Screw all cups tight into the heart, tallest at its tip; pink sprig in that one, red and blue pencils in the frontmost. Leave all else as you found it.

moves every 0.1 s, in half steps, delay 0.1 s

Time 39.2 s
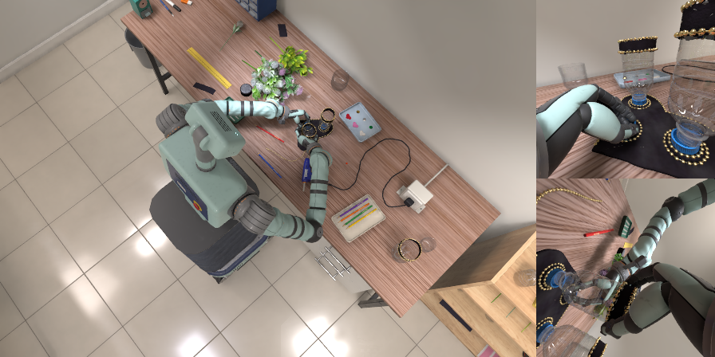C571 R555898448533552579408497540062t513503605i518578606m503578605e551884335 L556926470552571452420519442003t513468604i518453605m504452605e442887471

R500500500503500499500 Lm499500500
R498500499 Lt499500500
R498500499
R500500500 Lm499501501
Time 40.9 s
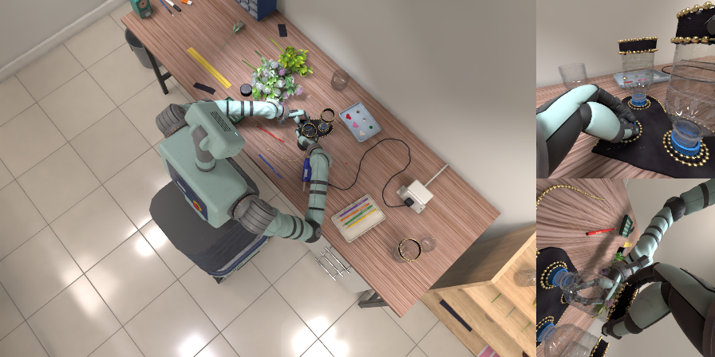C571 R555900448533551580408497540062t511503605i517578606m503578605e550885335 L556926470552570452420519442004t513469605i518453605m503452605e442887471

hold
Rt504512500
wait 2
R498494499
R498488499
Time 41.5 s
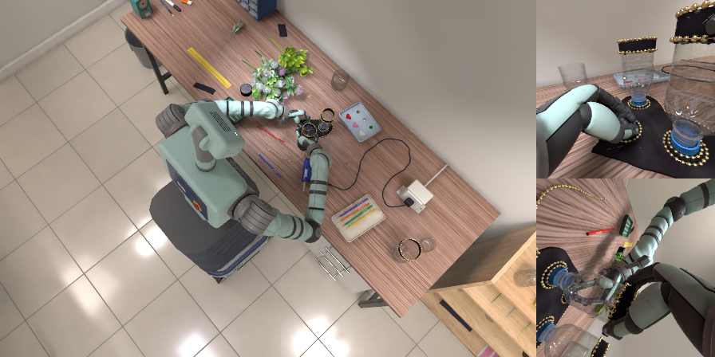C571 R555900448533551580408496540062t511503605i517578606m502578605e550886335 L556926470552570452420519442004t513469604i518453605m503452605e442887471

hold
hold
R498498499
hold
hold
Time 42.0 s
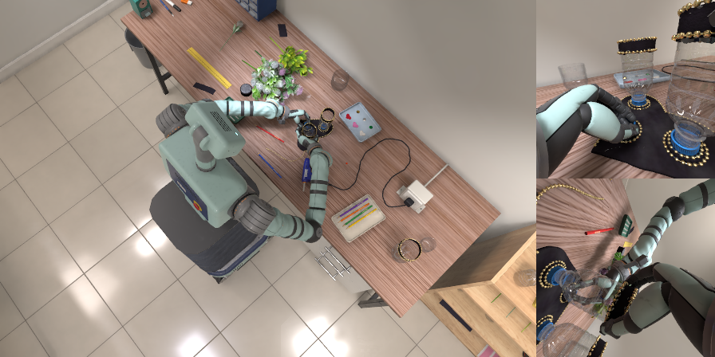C571 R555899448533551580408497540063t514502605i518578606m503578605e551885335 L556926470552570452420519442004t513469605i518453605m503453605e442887471

Lm500501500
Lm500501501
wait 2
R499496506494500499500
R498494512489500496500
R497494514487500495500t499513500i499491500m501496500
R498496512487500495500 Lt500498500
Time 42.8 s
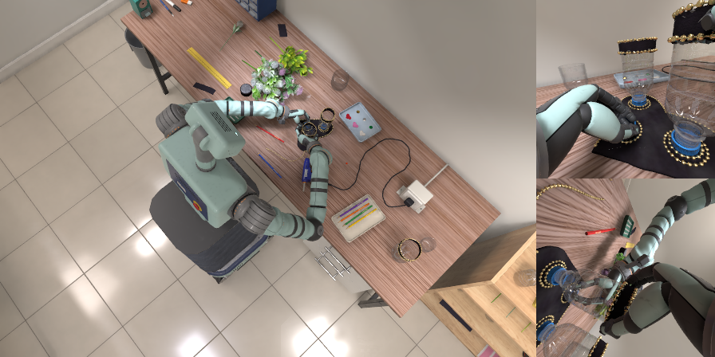C571 R555899449533554577408500540063t514502605i518578606m503578605e552883337 L556926470552571452420519442003t513469605i518453605m504453606e442887471

hold
R499498502 Lt500498499
Lm500499500
hold
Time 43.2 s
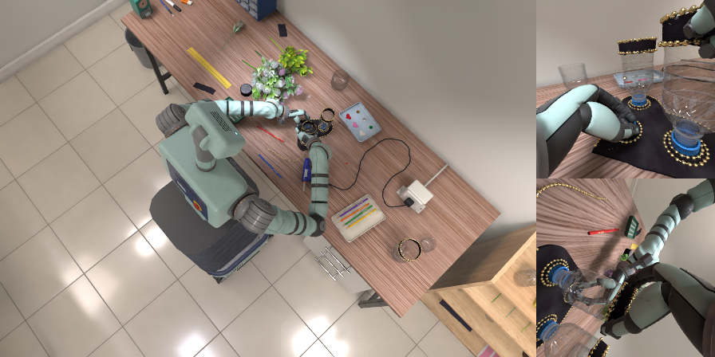C571 R555899451535557574408504540062t513502605i518577605m503578605e554881340 L556926470552570452420519442003t513469604i518453605m504453606e442887471

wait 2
R498498499
R497498496501500503500
Lt499499500
R498498499 Lm499500500
hold
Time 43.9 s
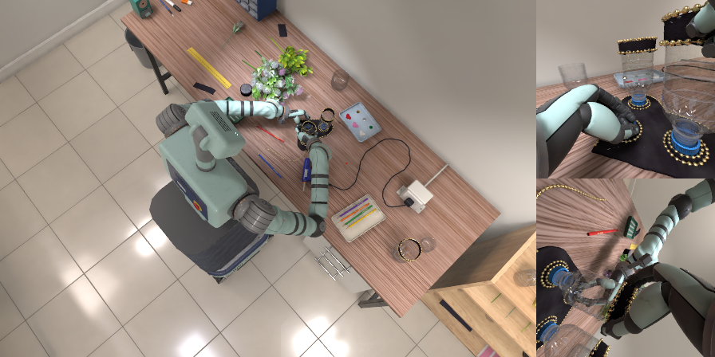C571 R555899450534558574408503540062t512503605i517577605m504578605e554882339 L556926470552571452420519442003t513469604i518453605m504452605e442887471

hold
R500496500
R500494500 Lt500499500
hold
hold
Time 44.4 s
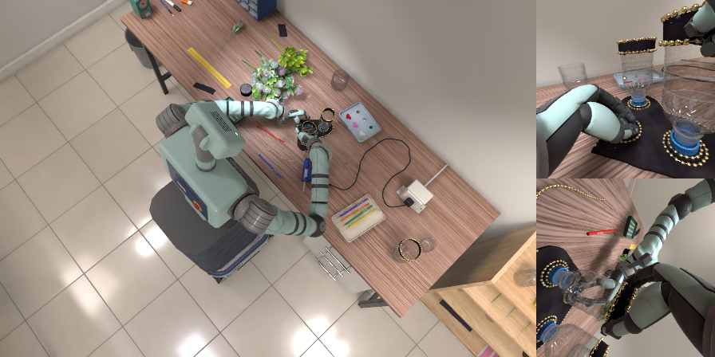C571 R555899451534558574408503540062t512503605i517577605m504578605e554882339 L556926470552570452420519442003t512469604i518453605m503452605e442887471

hold
R498496499502500501500 Lm500501500
R497498501503500502500
R497500501
R498500499 Lm501501501
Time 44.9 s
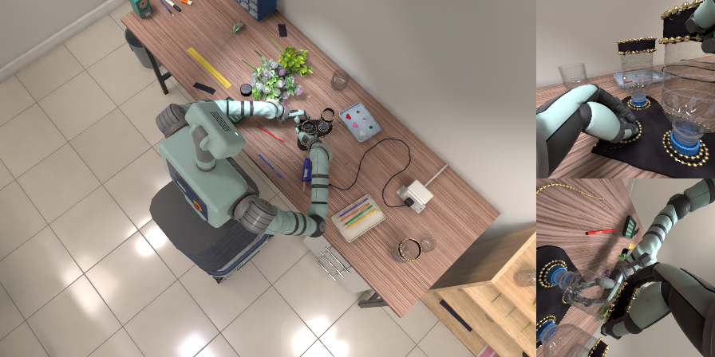C571 R555899451533557575408501540062t512503605i517577605m504578605e554882339 L556926470552570452420519442003t512468605i518453605m503452605e442887471

hold
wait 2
Lt500499500
R501498498
R501500498 Lt500499500m499500500
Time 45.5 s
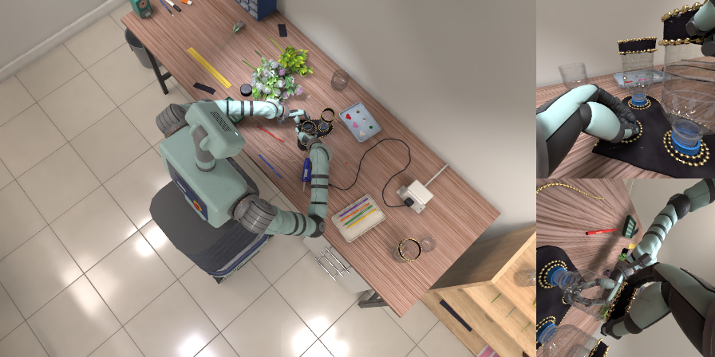C571 R555899451533557575408501540062t512503605i517577605m504578605e554882339 L556926470552571452420519442003t513469605i518453605m504453606e442887471

R498502499 Lt499500500
R498504499t502513500
R498504499
R500506500 Lm500500499
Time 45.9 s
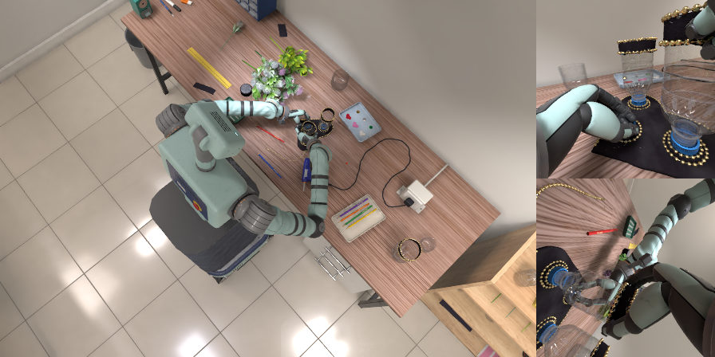C571 R555899450533556575408501540062t512503605i517577605m503578605e553882339 L556926470552570452420519442003t513469605i518453605m503452606e442887471

R500508500 Lt500500499
R500508500
Rt505513500
hold
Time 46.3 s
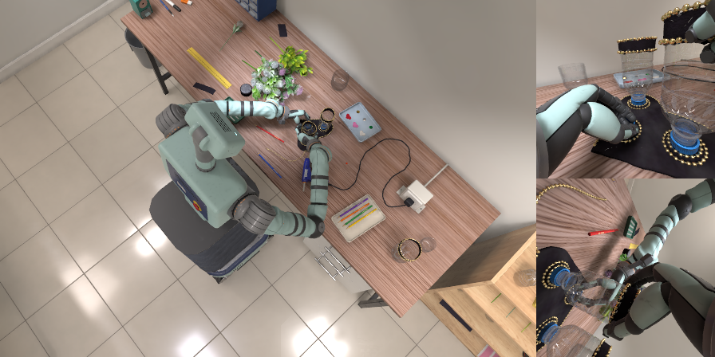C571 R555900450534556576408501540062t509502604i517575605m503579605e553883339 L556926470552571452420519442004t513469604i518453605m504452605e442887471

Rt507514500i499495500m501495500 Lt500496499i500503499
Lt501489496i500507497m500503499
R499500502 Lt502482493i499512495m500505498
R499498502 Lt502482493m500506498
R497496501 Lt502485494
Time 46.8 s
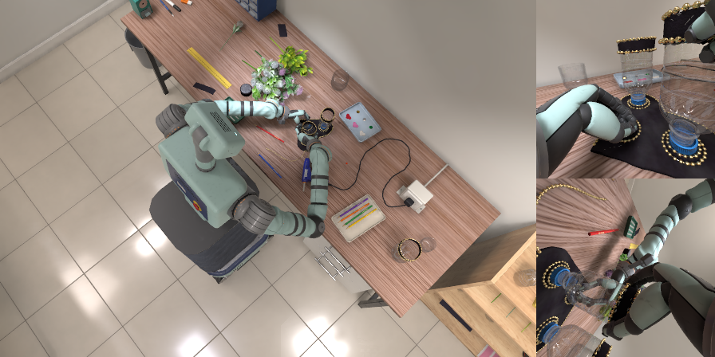C571 R555900450534556575408502540062t512503604i517575605m503579605e553882339 L556926470552571452420519442000t513463602i517457604m504455603e442887471

R497496501 Lt502488495
Lt501491497i500507498m500501500
R498496499 Lt501495498i500505498m500500501
Lt501497499i500503499
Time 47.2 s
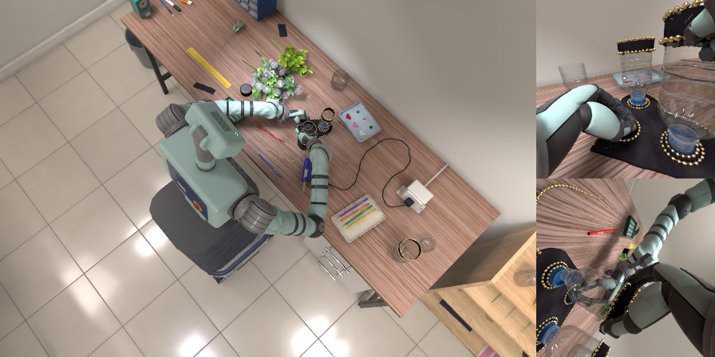C571 R555900451533557575408501540061t515503604i517576605m503579605e553882339 L556926470552570451420519442000t513463603i517456604m504456604e442887471

Lt501498500i500502500m500499501
Rt500513500i499494501 Lt500499500i500501500
R500498500499500497500 Lt500501500i501501500m500498501
R499494502498500495500t499512500 Lt500501500
